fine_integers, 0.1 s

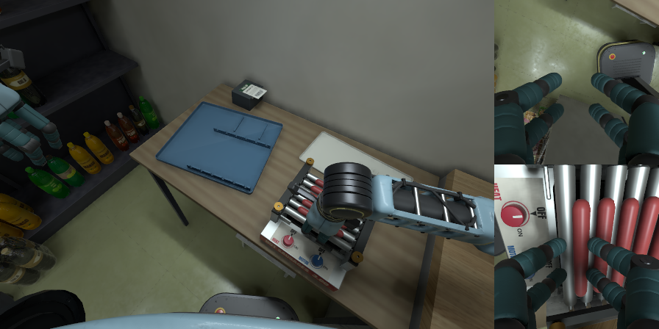R 330 -150 851, 17 -11 -98, 83 -51 21, 19, tips 19 -17 130, 19 18 131, -19 18 131, -19 -19 131. L 330 384 1069, 0 -1 -100, -13 -99 1, 28, tips 19 22 131, 19 -22 131, -19 -22 131, -19 22 131. Base. Camera 125 7 1346, 58 5 -81, 8 -100 0
33003,-15018,85071,25795,14455,1487,1948,1857,-1729,13027,1857,1839,13116,-1857,1787,13085,-1857,-1880,13106,33019,38381,106895,31297,-2015,38,2792,1873,2178,13134,1857,-2233,13115,-1857,-2185,13120,-1857,2161,13133,0,0,0

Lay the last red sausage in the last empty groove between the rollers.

33017,-15257,87141,25792,14453,1487,1920,1857,-1693,13034,1857,1828,13107,-1857,1685,13062,-1857,-1892,13101,33025,38384,106894,31298,-2015,39,2834,1869,2174,13137,1857,-2327,13119,-1857,-2194,13127,-1857,2111,13132,-7,-8,2
